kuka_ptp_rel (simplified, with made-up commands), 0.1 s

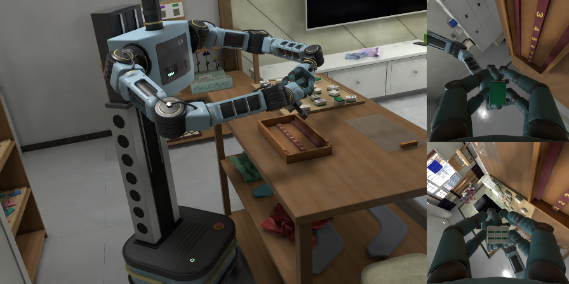R joints 63 27 -69 78 -52 43 -27, 550 77 162, 7 96 -28, -68 -17 -72, 32, tips 19 -24 131, 19 24 131, -19 27 131, -19 -27 131. L joints 63 51 -69 82 146 -65 -128, 520 106 162, -5 -95 -30, 69 19 -70, 24, tips 19 20 131, 19 -20 131, -19 -21 131, -19 21 131. Torso joints 604. Base. Camera 963 -1230 648, -46 78 -42, 88 46 -11

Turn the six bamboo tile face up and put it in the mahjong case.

R: GRIP(33.3)
R: SET_ring({ring_x 0.0, ring_y 1.5, ring_z 0.3})
L: GRIP(30.7)
L: SET_thumb({thumb_x 0.0, thumb_y 6.3, thumb_z -0.2})
L: SET_index({index_x 0.0, index_y -5.7, index_z -0.1})
L: SET_middle({middle_x 0.0, middle_y -6.0, middle_z 0.0})
L: SET_ring({ring_x 0.0, ring_y 6.0, ring_z 1.0})
